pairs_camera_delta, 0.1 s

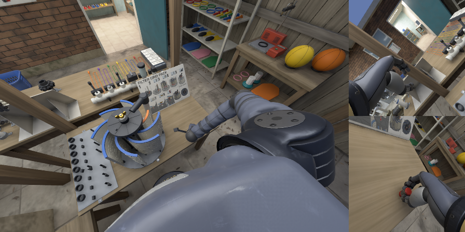R 120 128 884, 0 53 85, 32 -80 50, 13, tips 15 34 124, 24 62 125, 6 62 125, -9 40 64, -21 39 58. L -734 -3 498, -32 13 94, 18 98 -7, 34, tips 15 -22 124, 23 -71 125, 6 -71 126, -10 -40 66, -22 -39 60. Base. Head -30 58. Camera 1575, 0 -53 -85

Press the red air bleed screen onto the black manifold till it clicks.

R: position x=-3 y=-16 z=-27 rotation rx=+0.0 ry=-0.5 rz=-0.9 grip=-13 thumb thumb_x=+3 thumb_y=+28 thumb_z=-12 index index_x=-2 index_y=-13 index_z=-5 middle middle_x=+0 middle_y=-14 middle_z=-6 ring ring_x=+0 ring_y=+0 ring_z=-3 little little_x=+1 little_y=+0 little_z=-2 | L: position x=+0 y=+0 z=+0 thumb thumb_x=+0 thumb_y=+0 thumb_z=+0 index index_x=+0 index_y=+0 index_z=+0 middle middle_x=+0 middle_y=+1 middle_z=+0 ring ring_x=+0 ring_y=+0 ring_z=+0 little little_x=+0 little_y=+0 little_z=+0 | base forward=+0 left=+0 turn_left=+0.0
